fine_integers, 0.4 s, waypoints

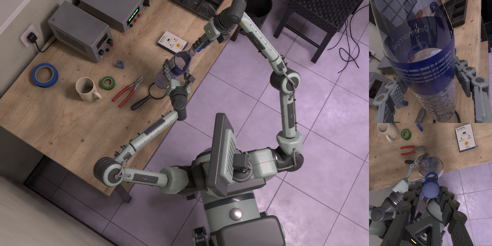R 494 66 389, 12 38 -92, 31 -89 -33, 31. L 529 149 188, 91 -14 -38, -31 -86 -41, 72. Camera -181 303 1665, 30 -9 -95, -23 -97 2
49400,6557,38880,-27279,-4096,-2512,3112,52864,14895,18793,-23655,7488,-16371,7194

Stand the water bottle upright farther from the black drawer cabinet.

49585,7556,37148,-27683,-3890,-3877,0,52802,14905,18940,-23582,7517,-16362,6701
